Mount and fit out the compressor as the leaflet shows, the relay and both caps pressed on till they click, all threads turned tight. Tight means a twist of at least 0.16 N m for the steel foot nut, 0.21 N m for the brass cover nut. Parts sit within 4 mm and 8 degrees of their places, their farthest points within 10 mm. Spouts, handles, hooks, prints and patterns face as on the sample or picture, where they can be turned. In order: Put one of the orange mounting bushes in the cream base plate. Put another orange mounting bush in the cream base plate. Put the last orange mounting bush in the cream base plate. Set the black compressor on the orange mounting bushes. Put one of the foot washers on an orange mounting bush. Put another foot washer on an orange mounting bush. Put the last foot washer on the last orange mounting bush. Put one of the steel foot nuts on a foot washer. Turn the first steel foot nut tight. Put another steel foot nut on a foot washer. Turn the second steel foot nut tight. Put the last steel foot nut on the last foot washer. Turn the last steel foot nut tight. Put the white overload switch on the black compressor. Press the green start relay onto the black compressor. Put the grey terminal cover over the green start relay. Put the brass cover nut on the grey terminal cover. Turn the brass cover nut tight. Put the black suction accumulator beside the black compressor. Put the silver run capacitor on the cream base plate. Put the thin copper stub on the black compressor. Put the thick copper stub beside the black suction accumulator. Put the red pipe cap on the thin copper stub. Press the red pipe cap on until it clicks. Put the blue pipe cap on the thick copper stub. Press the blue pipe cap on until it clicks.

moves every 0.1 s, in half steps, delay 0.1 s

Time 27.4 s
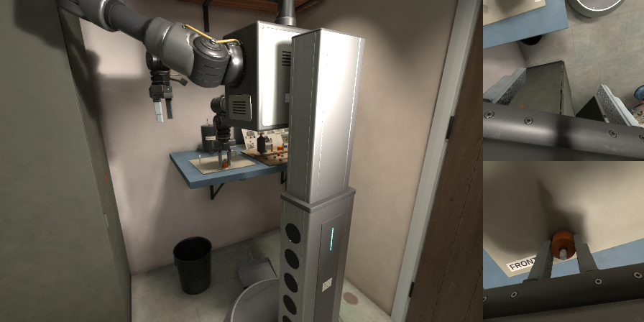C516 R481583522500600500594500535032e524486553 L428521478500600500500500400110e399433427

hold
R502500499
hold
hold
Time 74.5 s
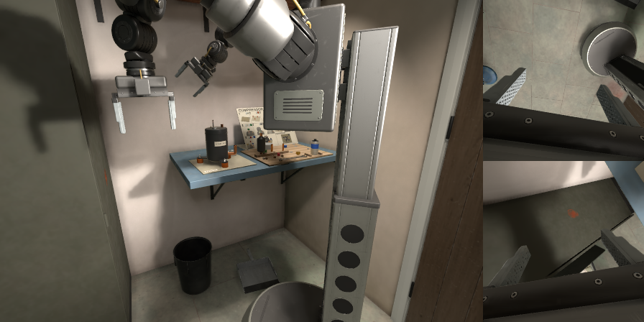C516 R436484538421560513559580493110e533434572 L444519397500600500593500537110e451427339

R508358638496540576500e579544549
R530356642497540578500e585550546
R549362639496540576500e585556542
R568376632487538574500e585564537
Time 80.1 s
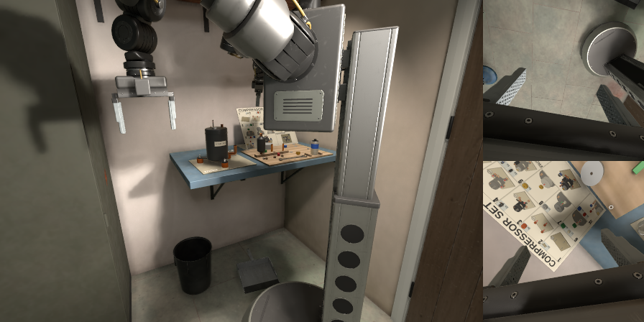C516 R532511611496593537483536408110e497437539 L444519397500600500593500537110e451428339

R529528433454520499500e540466529
R517514455470516498500e526480520
R510506477
R504502491495504498500
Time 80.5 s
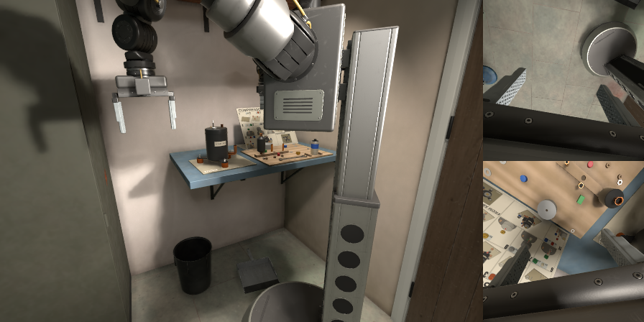C516 R538518597500600504469504405110e505430545 L444519397500600500593500537110e451427339

hold
hold
hold
R505504504500490500460
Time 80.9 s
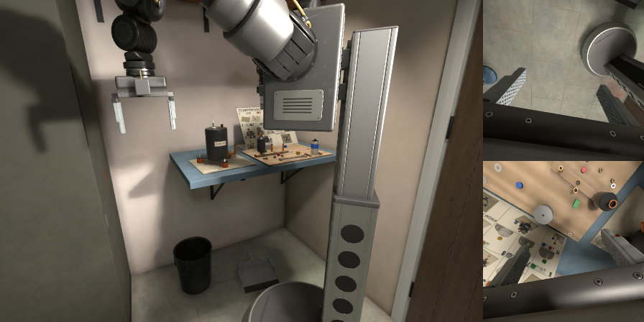C516 R538519595500600502467502406110e505430545 L444519397500600500593500537110e451427339

R509508509500476500460
R519518515500454500460
R526526520500432500460
R534534527500414500460e525520544
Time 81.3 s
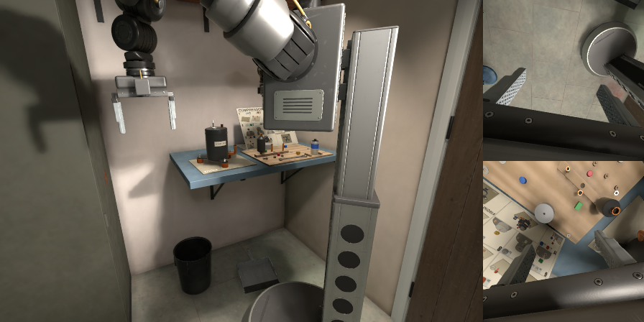C516 R540520597500600502483502401084e506432548 L444519396500600500593500537110e451427339

R537538533500402500464e534516548
R540540534500396500500e533526551
R539540532500392500500
R539540532500392500500e527542547
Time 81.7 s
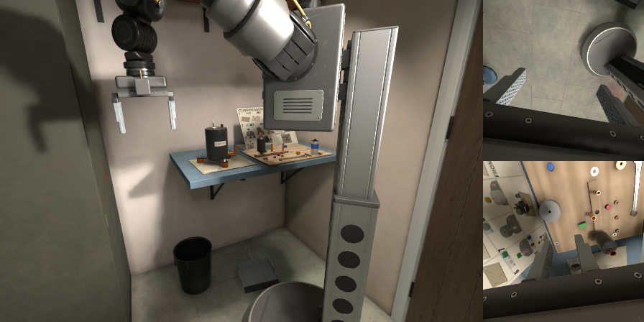C516 R547528603499600501547501412034e512436558 L444519397500600500593500537110e451427339

R539540532500392500500e536528544
R539540532502394499500e534528541
R541540531502394499500
R541540531500394500500e534538539
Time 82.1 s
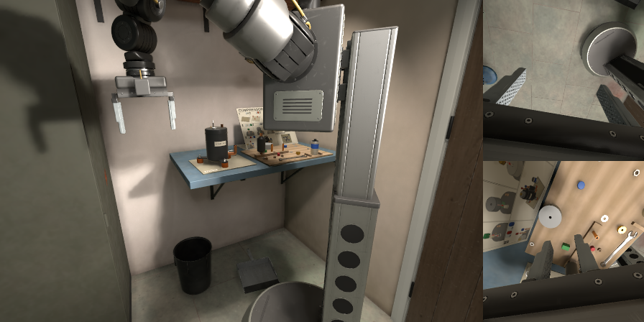C516 R555536610499600500595501468034e518443567 L444519397500600500593500537110e451427339

R539540532500394500500e540532538
R537540533500394500500e536538535
R539540532502392499500e533546533
R541540531503394501500e538536530
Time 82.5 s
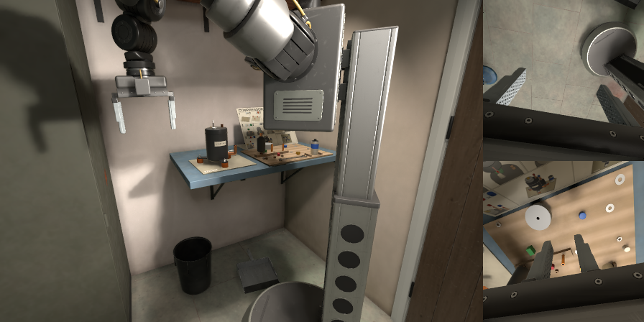C516 R563545616500600499592501540034e526451575 L444519397500600500593500537110e451427339

R538538530501394502500e540538529
R538538530500394500500e539542527
R541540531500394500500e542538525
R541542531502394499500e544542525
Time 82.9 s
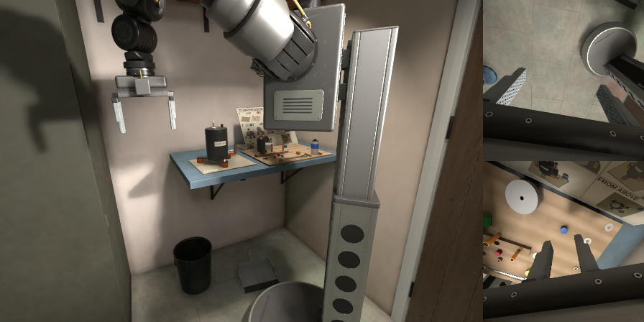C516 R571553622500600499540501592034e533460581 L444519397500600501593500537110e451427339

R541540531501394502500e545536522
R540538529500394500500e551538521
R540538529500394500500e546542519
R538538530503394501500e549538517
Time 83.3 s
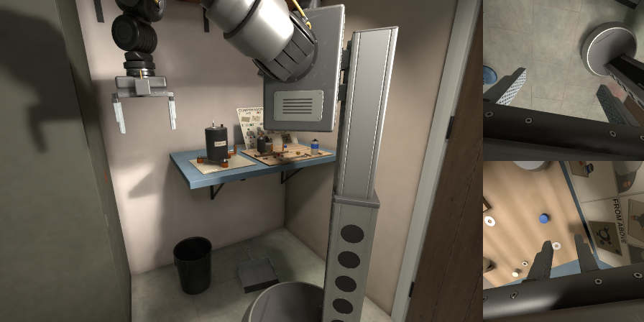C516 R578560628500600499476501597034e543468586 L444519397500600500593500537110e451428339

R539540532501394502500e557542515 Le498500501
R541540531500394500500e560544512
R540540529500398500500e563544513
R534532527501410502500e560536507
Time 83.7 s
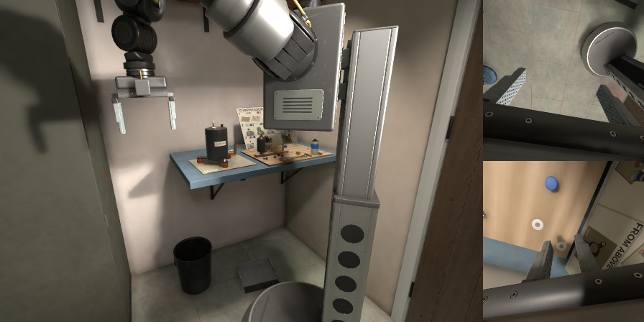C516 R587569635500600500411500546034e555477589 L444519397500600500593500537110e450428339

R530530523501424502500e554536504 Le500498500
R524526517502442499500
R515526512502458499500
R508528507500476500500
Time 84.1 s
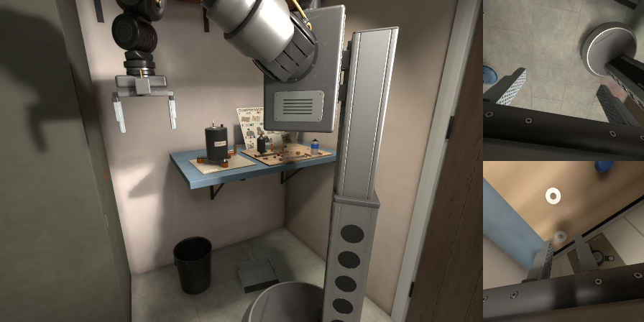C516 R594576640500600500400500493034e566484590 L444519397500600501593500537110e451427339

R504520503
R500512500500498500500
hold
hold
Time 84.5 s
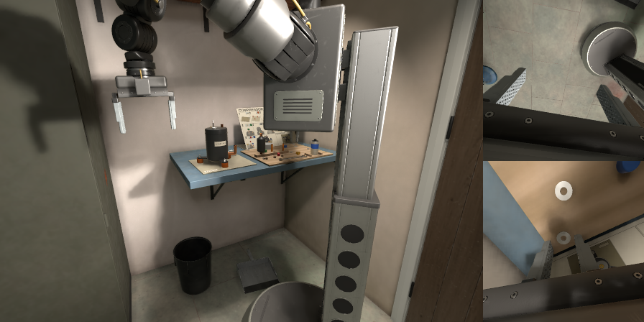C516 R595580641500600500402500482034e570488590 L444519397500600500593500537110e451427339

hold
hold
R502510499
R501520497
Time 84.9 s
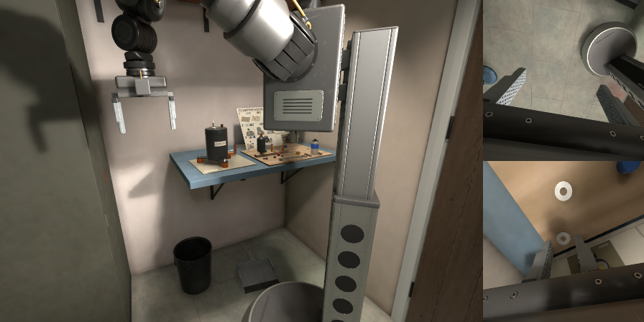C516 R595580641500600500402500482034e570488590 L444519397500600500593500537110e451427339

R501522497
R500518500
R500510500
hold
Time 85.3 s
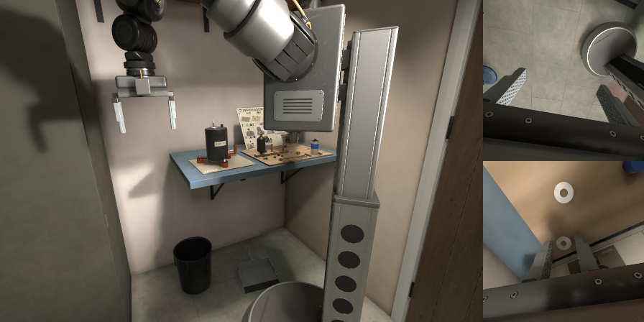C516 R595584641500600500402500482034e571491590 L444519397500600500593500537110e451427339

hold
R502502499500500500497
hold
R502502499500500500497
